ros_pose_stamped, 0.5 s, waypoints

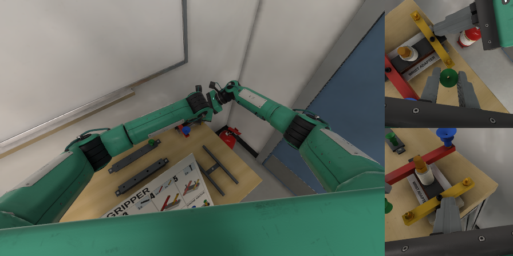R 706 -99 56, -1 80 -61, 100 3 3, 0. L 619 -95 98, 39 -13 -91, -32 -95 0, 26. Base. Camera 120 -8 743, 57 -6 -82, -10 -99 0
right_pose: {position: {x: 0.7060, y: -0.0990, z: 0.0556}, orientation: {x: -0.621, y: -0.646, z: -0.318, w: 0.310}}
right_gripper: {position: 0.0000}
left_pose: {position: {x: 0.6190, y: -0.0952, z: 0.0984}, orientation: {x: 0.965, y: -0.156, z: 0.210, w: 0.035}}
left_gripper: {position: 0.0262}
base: {forward: 0.0000, left: 0.0000, turn_left: 0.000}

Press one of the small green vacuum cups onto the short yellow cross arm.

right_pose: {position: {x: 0.7006, y: -0.1007, z: 0.0279}, orientation: {x: -0.630, y: -0.652, z: -0.297, w: 0.301}}
left_pose: {position: {x: 0.6316, y: -0.0982, z: 0.0941}, orientation: {x: 0.965, y: -0.155, z: 0.209, w: 0.039}}
left_gripper: {position: 0.0159}
